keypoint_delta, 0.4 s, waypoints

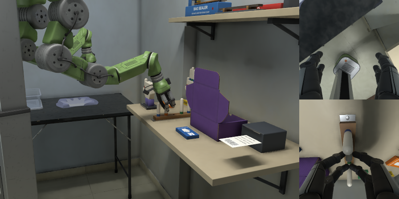R 99 365 1348, 38 91 14, -35 0 94, 15, tips 19 -16 147, 18 15 147, -18 7 147, -18 -7 147. L -357 282 1695, 9 99 5, 96 -7 -27, 126, tips 18 74 147, 18 -74 147, -18 -74 147, -18 74 147. Base. Camera 430, 0 24 97, 100 -1 0

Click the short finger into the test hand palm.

R500486500495500516505500487t500538475i500451463m500454459r500546459 L500500500 B500500500
